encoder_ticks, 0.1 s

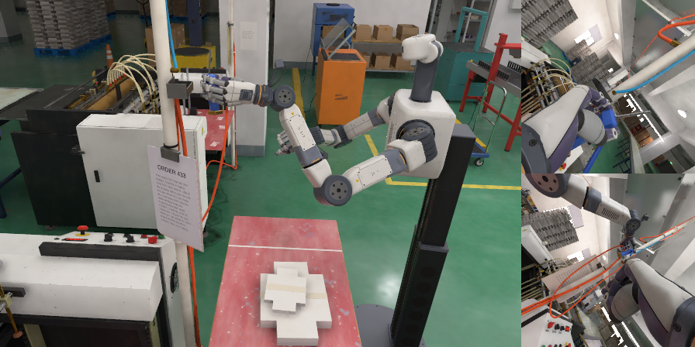R joints 46 21 -60 110 -1 -20 20, 550 134 1309, 74 55 -40, -4 62 78, 0, tips 21 44 80, 18 47 124, 6 44 74, -10 40 66, -22 39 60. L joints 67 35 -18 92 1 -57 122, 727 377 1645, 93 -32 17, -30 -95 -10, 34, tips 15 -21 124, 21 -69 126, 4 -71 126, -12 -64 122, -28 -88 110. Torso joints 927. Base. Camera 368 1502 1957, 16 -87 -47, -98 -19 2
2569,2283,1364,3302,2042,1825,2277,0,21,44,80,18,47,124,6,44,74,-10,40,66,-22,39,60,2807,2447,1844,3094,2054,1403,3437,34,15,-21,124,21,-69,126,4,-71,126,-12,-64,122,-28,-88,110,927,0,0,2048

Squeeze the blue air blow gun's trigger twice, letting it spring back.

2568,2283,1365,3302,2041,1825,2277,0,21,44,80,18,48,125,6,44,75,-10,40,66,-22,39,60,2739,2485,1835,3141,2163,1460,3403,20,18,-54,113,20,-50,120,4,-59,122,-12,-61,121,-28,-89,110,927,0,0,2048
